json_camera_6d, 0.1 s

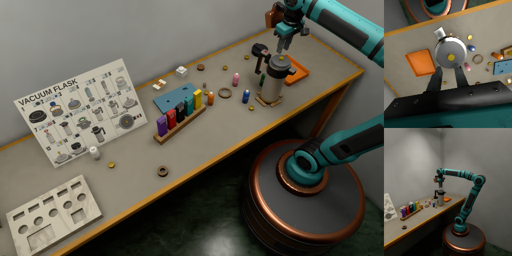R 373 -327 1166, 0 59 80, -83 45 -33, 29. Camera 1017, 1 -60 -80
{"arm": {"position": [0.373, -0.327, 1.166], "rotation": [0.557, 0.669, -0.492, -0.830, 0.447, -0.332], "gripper": 0.029}}

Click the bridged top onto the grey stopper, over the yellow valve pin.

{"arm": {"position": [0.373, -0.373, 1.201], "rotation": [0.565, 0.665, -0.489, -0.825, 0.454, -0.336], "gripper": 0.029}}
